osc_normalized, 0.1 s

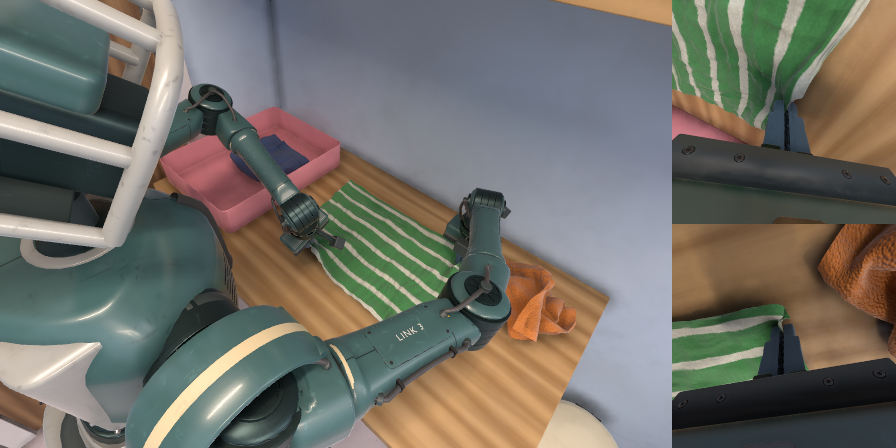R 645 -199 780, 13 2 -99, 0 -100 -2, 3. L 408 100 798, 32 29 -90, -94 0 -33, 3. Base. Camera 29 -351 1475, 50 47 -72, 70 -72 2

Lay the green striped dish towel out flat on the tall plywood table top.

[0.005, -0.022, 0.002, 0.000, 0.000, 0.000, 1.00, 0.001, -0.018, -0.019, -0.015, 0.023, 0.001, 1.00, 0.000, 0.000, 0.000]
